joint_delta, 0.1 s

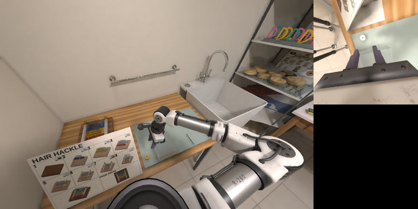R joints 84 93 -97 134 99 -73 -51, 558 -41 908, -4 26 -97, 99 17 0, 40. Torso joints 674. Base. Camera 253 -15 1473, 74 -14 -66, -18 -98 0

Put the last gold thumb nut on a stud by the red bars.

R492491478522466517552500 B500500500
